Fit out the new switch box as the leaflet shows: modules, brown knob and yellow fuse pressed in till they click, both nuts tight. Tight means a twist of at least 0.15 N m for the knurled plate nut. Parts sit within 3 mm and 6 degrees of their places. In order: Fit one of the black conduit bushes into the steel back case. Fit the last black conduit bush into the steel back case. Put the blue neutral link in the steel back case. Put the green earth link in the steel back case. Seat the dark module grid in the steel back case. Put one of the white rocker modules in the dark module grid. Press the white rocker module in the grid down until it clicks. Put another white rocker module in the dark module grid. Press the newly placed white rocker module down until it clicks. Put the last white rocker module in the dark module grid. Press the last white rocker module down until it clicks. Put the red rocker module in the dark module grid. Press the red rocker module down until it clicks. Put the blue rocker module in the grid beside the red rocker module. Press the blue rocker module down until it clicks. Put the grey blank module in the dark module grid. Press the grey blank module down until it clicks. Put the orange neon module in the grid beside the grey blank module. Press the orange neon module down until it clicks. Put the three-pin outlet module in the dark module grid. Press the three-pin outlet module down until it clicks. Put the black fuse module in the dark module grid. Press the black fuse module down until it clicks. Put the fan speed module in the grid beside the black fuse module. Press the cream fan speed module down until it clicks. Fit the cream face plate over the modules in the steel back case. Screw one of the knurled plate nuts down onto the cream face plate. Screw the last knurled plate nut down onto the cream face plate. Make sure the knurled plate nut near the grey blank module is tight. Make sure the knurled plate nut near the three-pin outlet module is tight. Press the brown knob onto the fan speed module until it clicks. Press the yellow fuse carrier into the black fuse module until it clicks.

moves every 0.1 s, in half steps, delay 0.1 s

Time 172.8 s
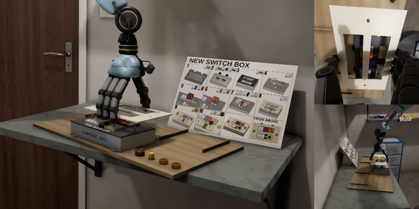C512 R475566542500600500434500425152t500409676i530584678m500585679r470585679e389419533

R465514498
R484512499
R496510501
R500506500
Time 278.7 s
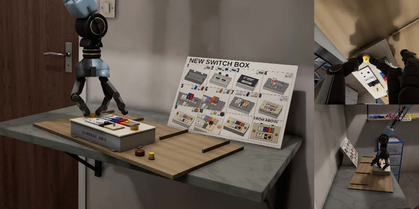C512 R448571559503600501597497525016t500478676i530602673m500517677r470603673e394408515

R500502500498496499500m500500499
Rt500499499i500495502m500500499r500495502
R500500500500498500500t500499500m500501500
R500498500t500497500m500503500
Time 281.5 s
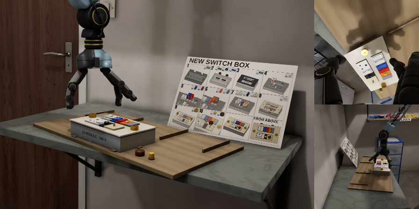C512 R450563556503600500594497533134t500420676i530622659m500577678r470625657e392404511

R535500466500474500500t500506500m500489500
R537502467500474500500t500506499m500489500
R536504469500474500500t500506499m500489500
R537506467500474500500t500507499m500489500
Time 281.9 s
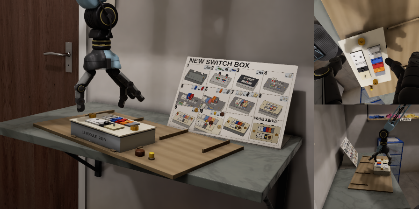C512 R458564550503600501587497550112t500428676i530622659m500563678r470625657e397404505

R535506466500476500500t500508500m500489500
R535508466500476500500t500509500m500489500
R536508469500474500500t500509500m500488496
R537508467500474500500t500509500m500488490
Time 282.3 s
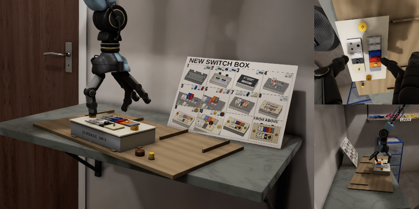C512 R465565543503600501576497565090t500437676i530622659m500550678r470625657e404406500

R537506467500476500500t500509500m500489486
R535508466500476500500t500509500m500490486
R537508467500474500500t500509499m500491492
R536510469500474500500t500510494m500496496
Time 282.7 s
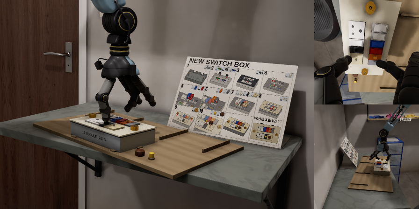C512 R473567536502600502562497578065t500447676i530622659m500534662r470625657e410408494

R536510469500476500500t500511489m500497499
R534510468500476500500t500511485m500496500
R532510470500478500500t500510487m500497500
R529510473500480500500t500510492
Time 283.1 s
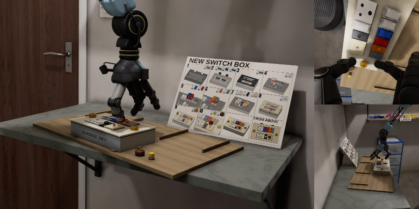C512 R481569530501600502547498588045t500461663i530622659m500529660r470625657e416411488

R522510481500484500500t500504500i500502498m500498499
R517506486500488500500t500497505i500501499m500494498r500497503
R509506492t500495501i500503498m500499500r500501500
R504506495500498500500t500500498m500501501
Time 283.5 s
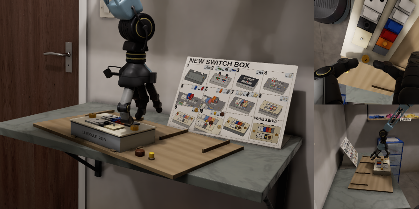C512 R485571526501600502537498593038t500464661i530622660m500525659r470624658e421414483

R500506500t500503497m500503501r500501499
R500506500
R500508500
R500508500t500502500
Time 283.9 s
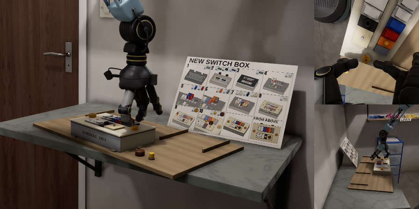C512 R485572525501600502537498593038t500466658i530624657m500528660r470623659e422415483

R500506500t500503500
R500504500
R500504500
hold
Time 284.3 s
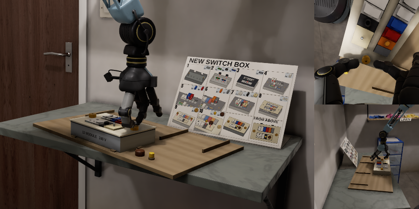C512 R485573525501600502537498593036t500469658i530625657m500528660r470623659e422415484

R498502499
hold
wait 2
R500500500
R500504500
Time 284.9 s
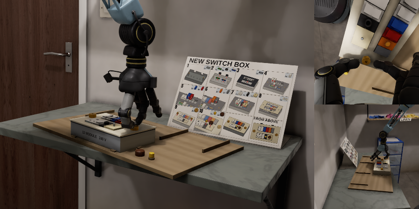C512 R485574525501600502537498593036t500469658i530625657m500528660r470623659e422416484

R500508500
R498510499
R498510499
R498512499
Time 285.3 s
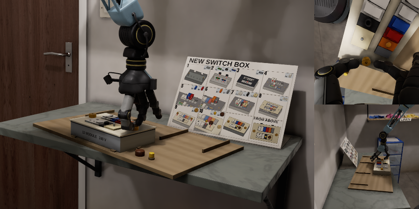C512 R485576525501600502537498593036t500469658i530625657m500528660r470623659e423417484

R500512500
R501510498500502500500
R500500500500500500500
hold
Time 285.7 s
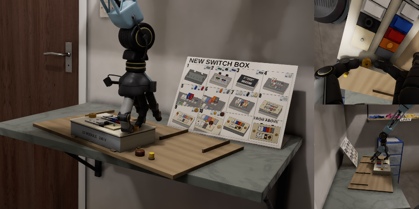C512 R485577525501600502537498593035t500470657i530625657m500528660r470623659e424417485

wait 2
R500500500
hold
Rt500501500m500498500
R500498500t500505500m500494500
Rt500508500m500491500
R500498500500502500500t500511500m500489500
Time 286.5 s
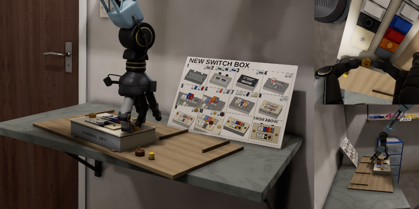C512 R485577525501600502537498593032t500471658i530625657m500526660r470623659e424417485

Rt500510500m500493500
R500500500500504500500t500497499m500499499r500502498
R500502500501506498500t500502496i500496504m500490493r500499500
R500502500500512500500t500507493i500493506m500481488r500496503
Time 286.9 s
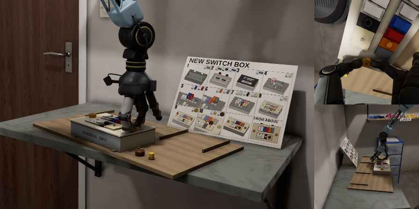C512 R485576525501600502538498592021t500477659i530625657m500521662r470623659e423417485

R500500500500518500500t500512493i500493506m500477487r500493505
R501498498502522501500i500492506m500479488r500494505
R499498498500524500500t500513494i500492506m500477488r500496503
R499498498500524500500i500492506r500498501
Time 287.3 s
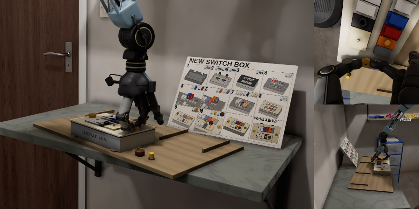C512 R485577525501600502549498587018t500477657i530617663m500518659r470611668e423417487

R498498499500524500500i500492505r500498501
R498498499500524500500i500492505r500497502
R500500500500524500500i500492505r500495503
R499500498500522500500i500492505
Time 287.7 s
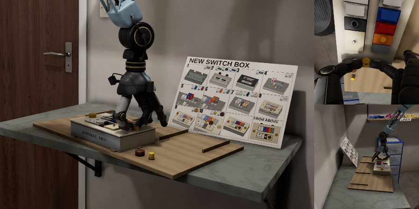C512 R485577525501600502565498576016t500478657i530606671m500517659r470608670e421416490

R499500498500522500500
R499500498500518500500i500497501r500497501
R499500498500512500500
R500500500500498500500i500499500r500496502
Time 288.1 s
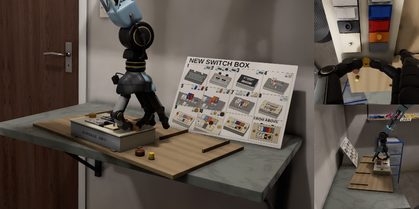C512 R485576525502600501574498568016t500478657i530599675m500517659r470603673e420416491

Ri500497501r500495502
hold
Ri500496501r500496502
Rr500497501
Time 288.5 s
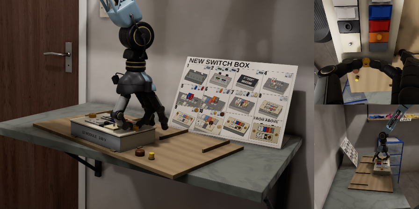C512 R485576525502600501573498569016t500478657i530596676m500517659r470597675e420416491

Rt500509496i500499500m500484492r500498501
R500500500500500500500t500503499i500502500m500495498r500501500
Rt500499500m500500501r500502499
Ri500501500m500501500
R500500500500500500500t500499500
Rm500500499
R500498500t500497499m500503499
R500492500500502500500t500492501i500511494m500508499r500511494
R498486501500500500500t500491500i500517490m500510500r500519489
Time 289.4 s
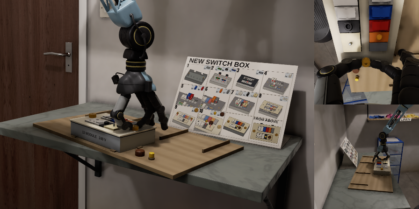C512 R485576525501600501572498569021t500475657i530596676m500520660r470597675e420416491

R492486506500494500500t500495501i500522486m500506501r500520488
R481488515500486500500t500499500i500517488r500516489
R463486535500472500500i500512491r500509492
R443486554500460500500r500505495
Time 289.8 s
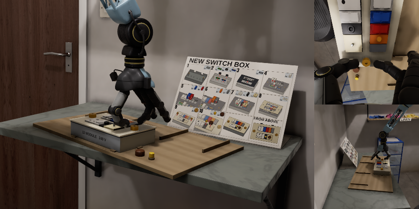C512 R483574527501600501569498572037t500468657i530618663m500528660r470619662e418414491

R424488567500460500500i500503497r500504496
R415492577500464500500i500501499r500505496
R409494582500472500500i500501499
R411496582500478500500r500505496
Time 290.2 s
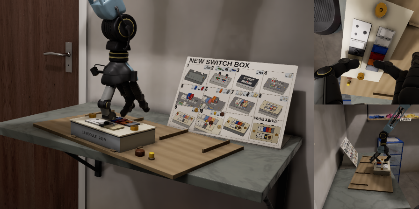C512 R469571540501600502547498588036t500469657i530623658m500528660r470621661e412410495

R420496574500486500500r500502498
R432500561500490500500
R452504542r500501499
R471508527501496502500
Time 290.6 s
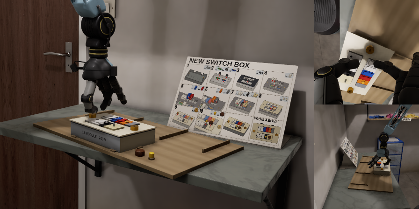C512 R452571555502600502536498593036t500469657i530624657m500528660r470623658e404408504

R486512513
R495514503
R500510500
R500506500
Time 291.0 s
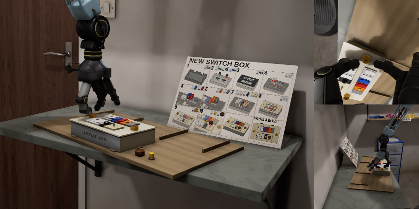C512 R448573559501600502534498594036t500469657i530624657m500528660r470623658e404409506

hold
hold
hold
hold
R500504500501502498500
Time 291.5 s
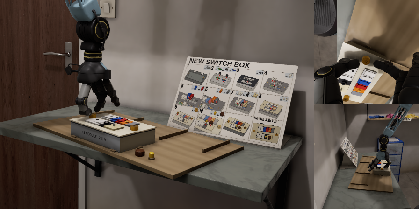C512 R448574559501600502534498594036t500469657i530624657m500528660r470623658e404410506

R500508500
R500510500
R501510498
R498512499
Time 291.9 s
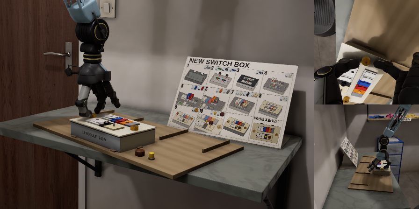C512 R448576559501600503535497594036t500469657i530624657m500528660r470623658e405411507

R498512499
R500512500
R500500500
Rt500500501
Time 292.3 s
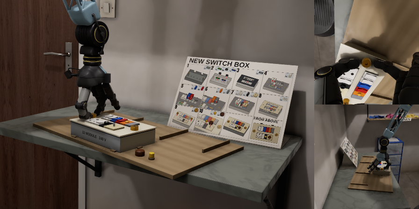C512 R448577559501600503535497594035t500470657i530624657m500528660r470623658e405412508

hold
hold
Rt500500501
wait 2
R500500500t500503501m500496500
Rt500507500m500492500
R500500500500502500500t500510500m500490500
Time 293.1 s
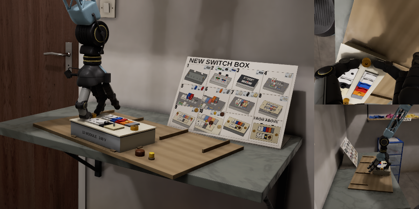C512 R448577559501600503535497594032t500471658i530624657m500526660r470623658e405411508

Rt500511500m500489500
R500500500500502500500t500509500m500495500
R500500500500504500500t500499498i500499501m500494496r500501499
R499502502500508500500t500503495i500493506m500485491r500497502
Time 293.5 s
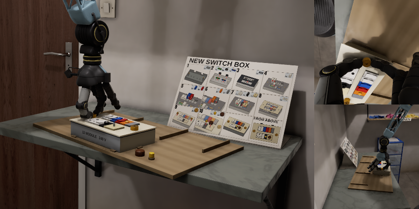C512 R447576559501600502537497593019t500478659i530624657m500521662r470623658e405411508

R499502502500514500500t500509492m500477485r500494505
R500500500500518500500t500511493i500492506r500492506
R501498498500520500500t500514493i500492506m500477487r500494505
R501496498500522500500t500513494i500492506r500496503
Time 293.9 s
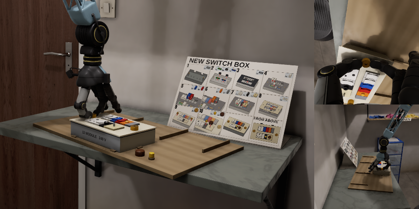C512 R448577559501600502546497589017t500477656i530616664m500518659r470612667e404411510

R499496498501522498500i500492505r500498501
R498498499501522498500i500492505r500498501
R501498498500520500500i500492505
R501498498500518500500i500492505r500496503
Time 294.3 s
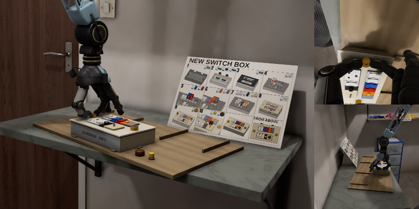C512 R448577559502600502559497581017t500478657i530607670m500518660r470608670e402411512

R501498498500514500500i500492504r500495503
R500498500500510500500r500496502
R500500500500498500500i500496502r500501499
Ri500496501
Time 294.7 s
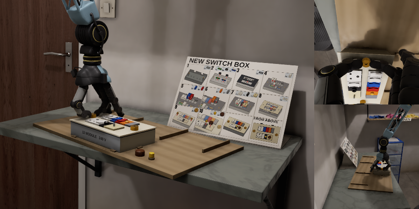C512 R448577559502600501565498576017t500478657i530598675m500518660r470600675e401411513

hold
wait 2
Rt500509496m500483491r500504498
R500500500500500500500t500503499m500495498r500501499
Rt500499500m500499500r500499500
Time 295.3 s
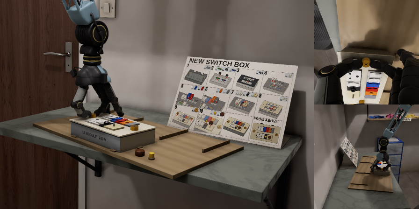C512 R448577559502600502563497577017t500478657i530594676m500518660r470603673e401411513

Rm500501500r500499501
R500500500t500499500r500496503
R500498500500502500500
R500496500t500497500i500506498m500504500r500504498
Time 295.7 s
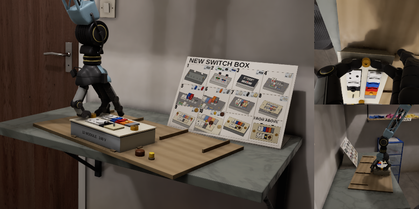C512 R448577559502600502563498578021t500476657i530594676m500520660r470603673e401411513

R500490500t500492501i500513493m500509499r500513492
R500476500t500489500i500517491m500511499r500512492
R498462499t500493501i500516490m500507500r500514490
R500460500t500498500i500514491r500510492
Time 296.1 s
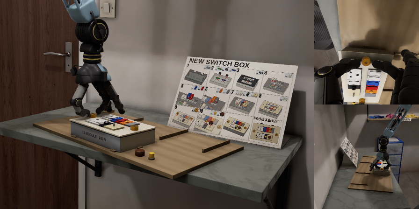C512 R448574559502600501564498577034t500470658i530605670m500527660r470609669e400410512

R500468500i500512491r500510492
R500484500i500509493
R500494500i500506495r500505496
Rr500505496
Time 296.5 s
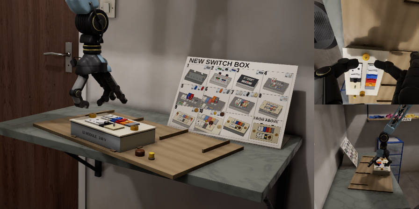C512 R448568559502600502564497577039t500468657i530621660m500530660r470618663e397406509

Rr500505496
Rt500500501r500504496
Rt500494508m500507507
Rt500475518m500525517
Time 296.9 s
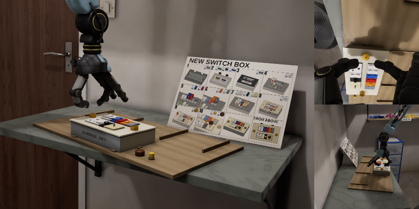C512 R448568559502600502564497577040t500467658i530624657m500530660r470623658e397406509

Rt500457519m500546518
Rt500449510m500550509
Rt500467503
Rt500482498m500516498
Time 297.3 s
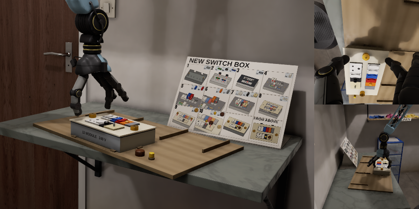C512 R448568559502600502564498577137t500421679i530624657m500581679r470625657e397406509

Rt500491498
hold
R501500498t500499499m500497500
R504496495t500505499m500494500
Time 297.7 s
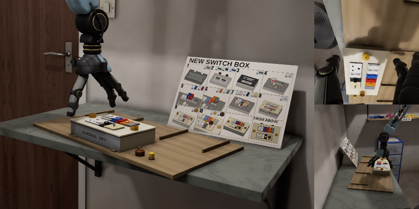C512 R448568559502600501564498577153t500408676i530624657m500591678r470625657e397406509

R510492488t500508499m500491500
R520488475t500509499m500490500
R533486460t500510500m500490500
R543486444t500509500m500490500
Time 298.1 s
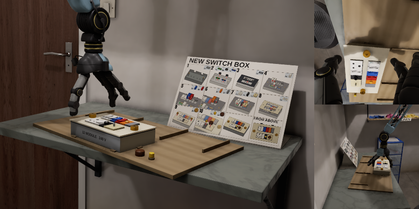C512 R450566556502600501564497577141t500416676i530624657m500580678r470625657e397405507

R550488435t500508500m500490500
R554492430500502500500t500506500m500489500
R556496431t500506500m500489500
R555498433500502500500t500507500m500489500
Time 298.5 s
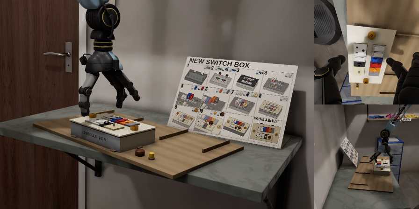C512 R460564544502600502564497577118t500426676i530624657m500567678r470625657e402404498

R555500433500502500500t500508500m500489500
R553500432500504500500t500508500m500489500
R553502432t500509500m500488500
R553508434500502500500t500509500m500488500
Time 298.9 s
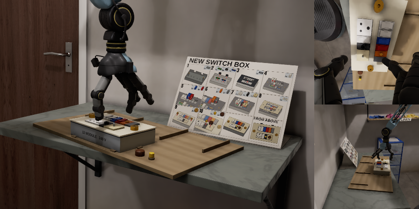C512 R471564529502600502565497576097t500434676i530624657m500554678r470625657e407405491

R550518435500502500500t500509500m500488500
R547532439500504500500t500509500m500495500
R543542444501506498500t500509500m500495500
R539546451501506498500t500509500
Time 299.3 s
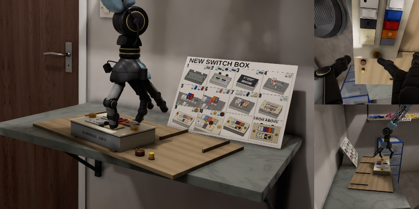C512 R483569514501600502567498574073t500445676i530624657m500541678r470625657e417410483

R535544458t500510500m500497500
R526536468500502500500t500511500
R516526480500502500500t500502499m500494499r500499501
R508516488t500509498i500495504m500483496r500495505
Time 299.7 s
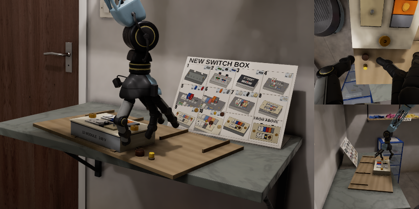C512 R489577507501600502569497572061t500454676i530624657m500538678r470625657e423415481

R502512494t500503500i500501500m500501500r500501500
R501508498t500504500m500505501r500501499
R500506500m500509502
Rr500502498
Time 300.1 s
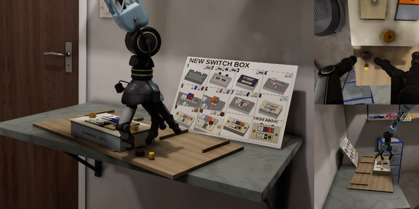C512 R491580505501600502569497572051t500460676i530623658m500534678r470623658e425417480

hold
hold
R499504502t500503500m500496500r500502498
R499510502t500507500m500493500r500502498
R499518502t500510500m500490500
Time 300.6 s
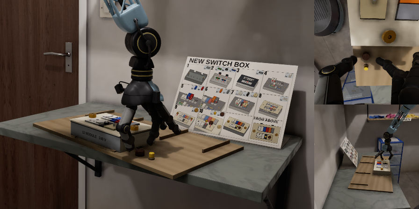C512 R491580505502600502569497572053t500461676i530624657m500537678r470623659e425418480

R498522499498498499500t500511500m500489500
R498520499t500512500m500488500
R500514500t500502500m500498500
R501508498t500505499i500498502m500493498r500502498
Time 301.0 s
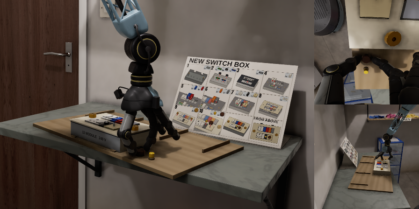C512 R490584506502600502569498573029t500472676i530624657m500524678r470622660e427420482

Rt500509497i500494505m500486495r500498501
R500502500t500514496i500493506m500479492r500495504
Rt500513496i500492506r500493506
Rt500513496i500492506r500495504
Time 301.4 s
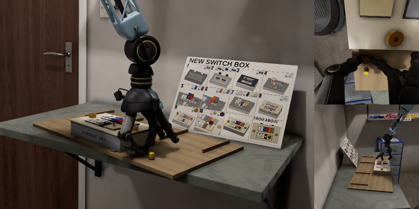C512 R490585505502600501569498573022t500475675i530620661m500520677r470616664e428421482

Ri500492506r500496503
R500500500i500492505r500496503
R500492500i500492505
R499482502i500492505
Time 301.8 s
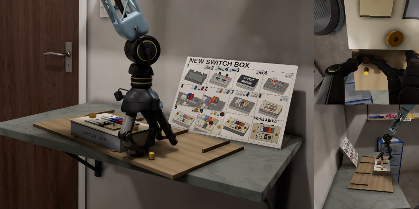C512 R490585505502600501569498573021t500476675i530610668m500520677r470610669e428421482

R496460505i500492505r500499501
R491440510i500492504
R482422520
R473416529i500495502
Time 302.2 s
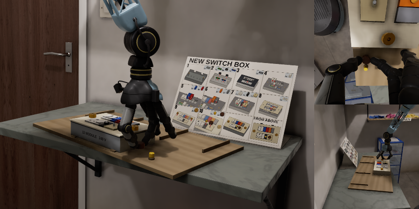C512 R490578506502600502569497573021t500476675i530600674m500520677r470608671e423416481

R460428545500498500500
R448448556
R441476566500498500500
R438498569499496502500
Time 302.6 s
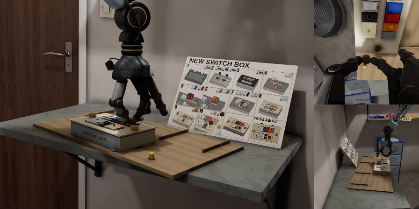C512 R482563515503600502568497573021t500476675i530596675m500520677r470607671e411406483

R450512558
R465516540501496502500
R481516522502498501500
R491512508
